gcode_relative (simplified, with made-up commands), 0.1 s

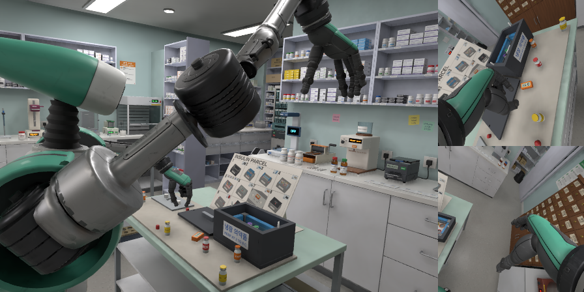R 568 -135 556, -1 0 -100, 100 0 -1, 96, tips 15 -12 123, 21 106 124, 4 106 125, -13 107 122, -28 104 102. L 384 373 140, 7 4 -100, -87 50 -4, 12, tips 15 -27 124, 16 -65 126, 6 -43 74, -10 -41 66, -22 -39 60. Base. Camera 96 -665 523, 38 91 -15, 93 -38 4

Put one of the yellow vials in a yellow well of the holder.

T2 G91 G1 X-9.8 Y5.6 Z-10.0 A-0.6 B0.4 C-0.2 S11.4
